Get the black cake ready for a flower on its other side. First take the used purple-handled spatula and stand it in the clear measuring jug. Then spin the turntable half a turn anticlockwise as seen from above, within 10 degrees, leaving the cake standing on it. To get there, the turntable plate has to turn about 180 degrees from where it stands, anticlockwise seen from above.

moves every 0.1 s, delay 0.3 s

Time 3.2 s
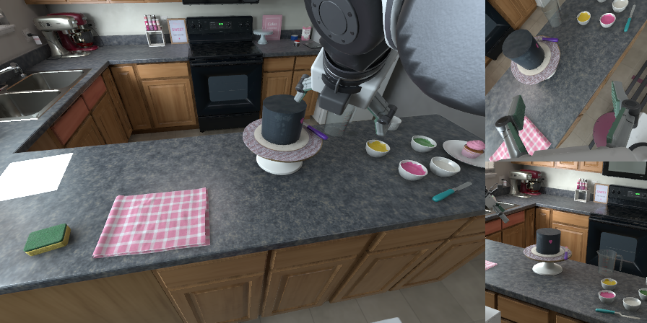C540 R537546341531573560581513443126e572517188

hold
B500496500
B500486500
B500471500
B500458500
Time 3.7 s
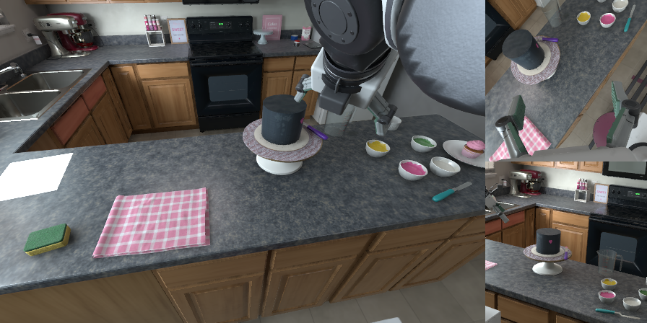C540 R537546341531573560581513443126e572517188

B500448500
B500442499
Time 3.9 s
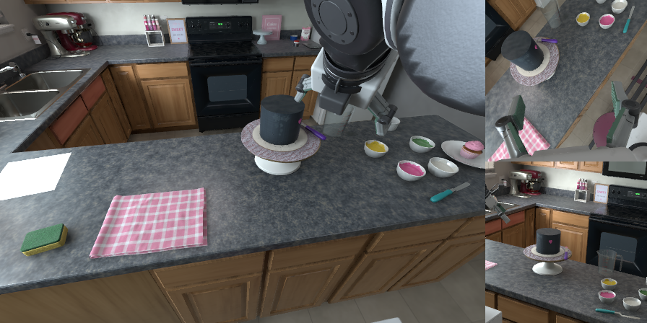C540 R537546341531573560581512443126e571516188

B500440499
B500441500
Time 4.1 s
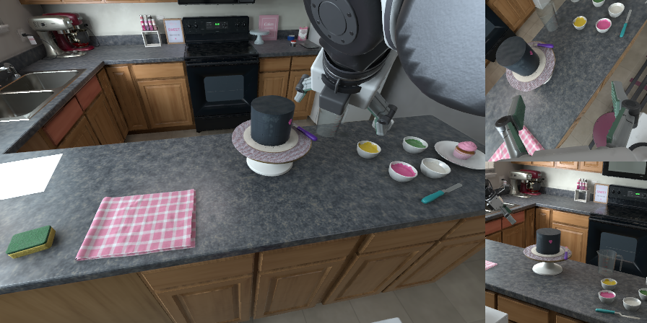C540 R537546341531573560581512443126e569517188

B500446500
B500455500
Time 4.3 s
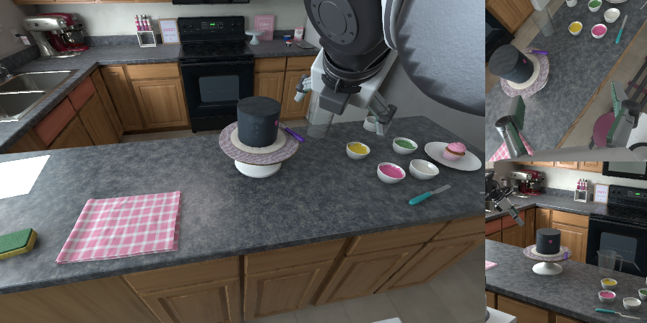C540 R537546341531573560581513443126e568517188

B500466500
B500479500
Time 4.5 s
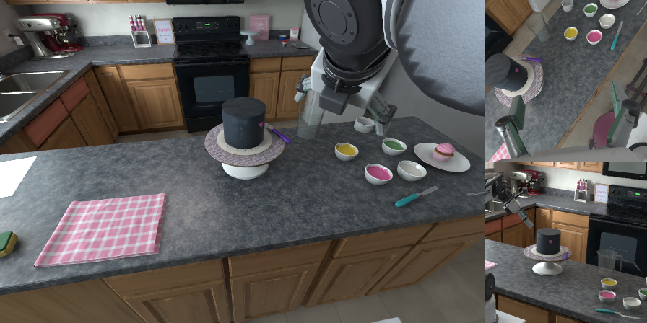C540 R537546341531573560581513443126e569517188

hold
hold
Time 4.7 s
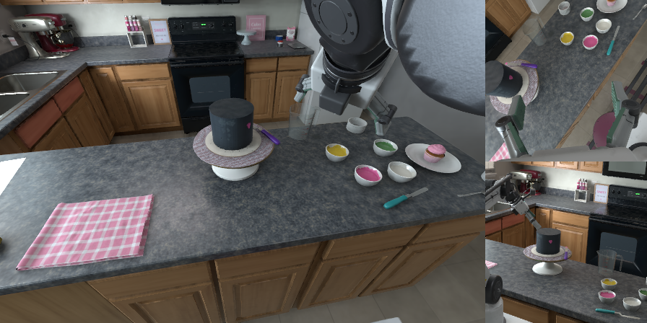C540 R537546341531573560581513443126e569517188

R498500500501503502500 B500500500
R501500500507517514500
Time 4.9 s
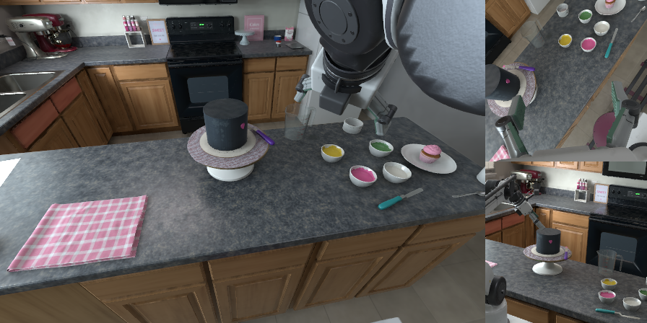C540 R537546341531574560581513443126e571517188

R501500500514533527500
R499500500519545537500
